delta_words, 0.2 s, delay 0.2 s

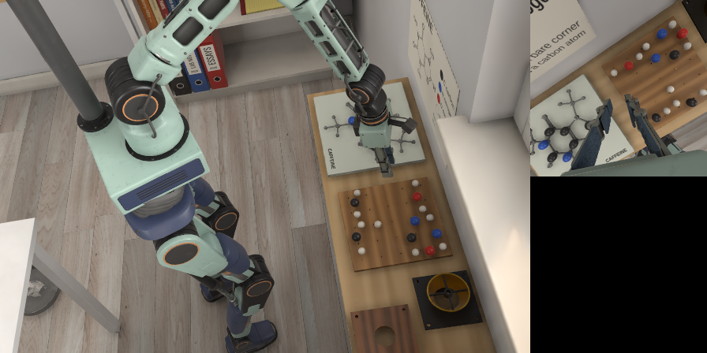R 113 1176 820, 17 98 -5, -22 -2 -97, 30. Base. Camera 1260, -13 81 57, 99 16 0

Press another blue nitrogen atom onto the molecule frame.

R right 36 down 3 near 92 tipnear 1 cw 9 tipright 5 B500500500
